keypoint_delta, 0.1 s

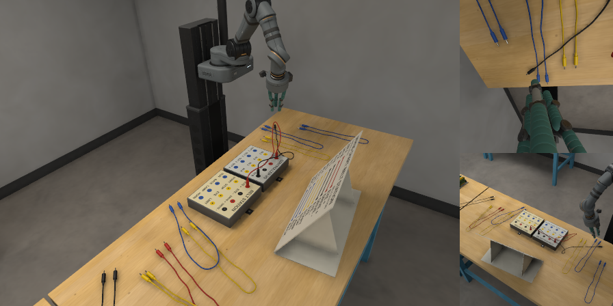R 187 681 1386, 3 94 35, -7 35 -93, 25. Base. Camera 832, -3 56 83, 100 5 0

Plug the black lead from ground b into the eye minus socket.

R500518500
